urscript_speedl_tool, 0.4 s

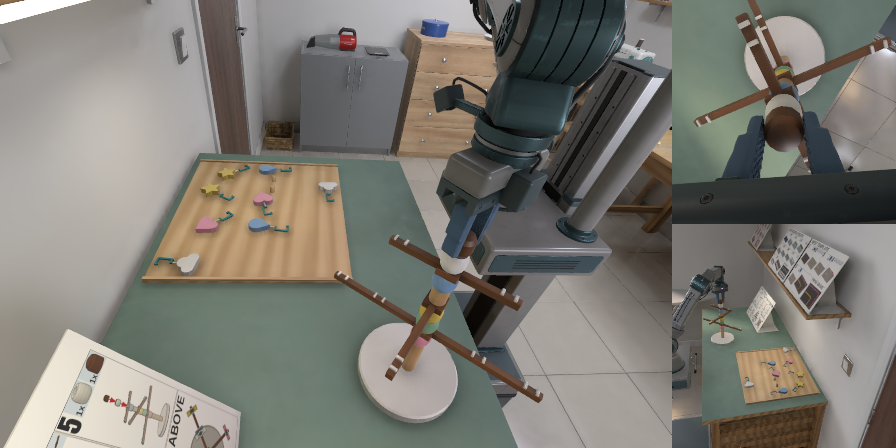R 178 265 302, -1 100 0, 82 0 57, 31. Base. Camera 597, 5 64 77, 100 -8 0

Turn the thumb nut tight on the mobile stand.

speedl(in_tool([0.002, -0.002, 0.000, 0.00, 0.01, 0.54]), a=5)
rq_move(254)
set_base([0.000, 0.000, 0.000])
